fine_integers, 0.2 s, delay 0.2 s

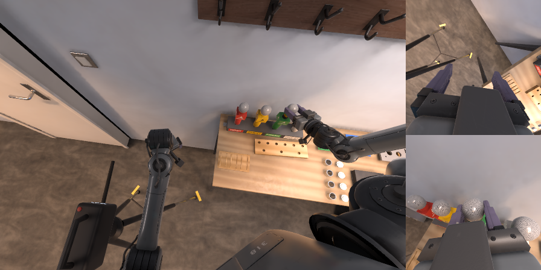R 328 -601 260, 85 -26 -46, -29 -96 1, 46. L 462 -11 241, 12 0 -99, 0 -100 0, 94. Base. Camera 208 -29 966, 31 -19 -93, -53 -85 0
32793,-60075,25993,25329,-3724,15313,4625,46182,-1146,24084,31348,-19,1901,9400,0,0,0

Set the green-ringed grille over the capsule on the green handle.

32771,-60066,24943,25075,-3629,15582,4265,46165,-1164,24076,31350,-19,1901,9400,-11,-21,-2
